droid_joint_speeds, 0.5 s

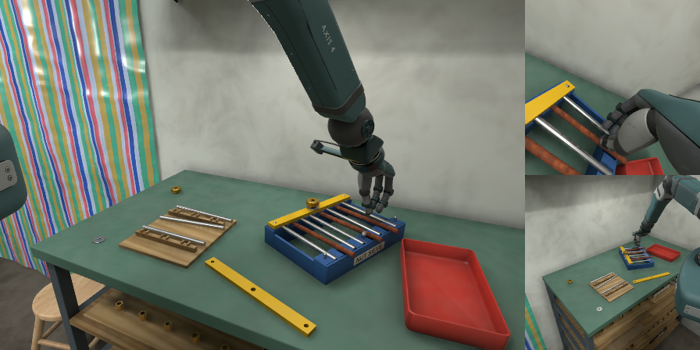R joints 48 69 73 -2 1, 540 -515 77, 4 -4 -100, 66 -75 5, 9, tips 15 36 124, 24 59 125, 6 59 125. Torso joints 765. Base. Camera -112 -331 393, 93 8 -36, 9 -100 0

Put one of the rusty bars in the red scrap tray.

[0.00, 0.00, 0.00, 0.00, 0.00, 0.44, -0.001, -0.082, 0.000, -0.014, 0.079, 0.003, 0.000, -0.032, -0.082, 0.000, 0.000, 0.000, 0.000]
